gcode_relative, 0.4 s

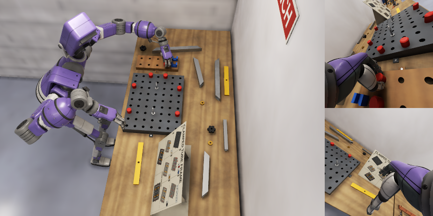R 346 -382 367, 0 0 -100, 100 0 0, 96, tips 15 -12 123, 21 106 124, 4 106 125, -13 107 122. L 541 316 46, 0 0 -100, -49 87 0, 22, tips 15 -27 124, 24 -63 126, 6 -64 125, -10 -41 64. Base. Camera 683 -1081 1529, -7 56 -82, 100 9 -2

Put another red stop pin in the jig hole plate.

T2 G91 G1 X-0.2 Y0.1 Z17.5 A0.0 B0.0 C0.0 S6.5
T2 M100 (thumb) 0.9 -3.1 -1.4
T2 M100 (index) 0.1 1.2 0.2
T2 M100 (ring) 0.0 -0.1 -3.8
